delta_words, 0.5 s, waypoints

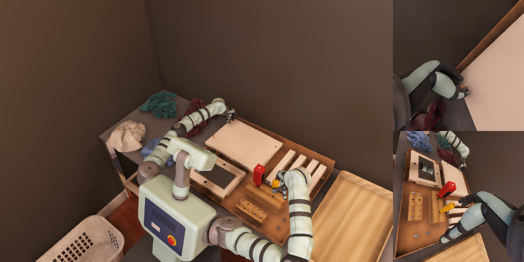R 249 1071 754, 0 100 -1, -7 1 100, 81, tips 13 -10 103, 18 89 104, 3 90 105. L 93 1289 1421, 0 100 0, -65 0 -76, 22, tips 13 -22 104, 18 -57 105, 3 -57 105. Base. Camera 1373, -6 69 72, 100 9 0

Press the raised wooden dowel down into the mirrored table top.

R right 0t500500500i500500500m500500500 L left 3 up 11 near 7 tipaway 1 close 1t500500500i500500500m500500500 B500500500
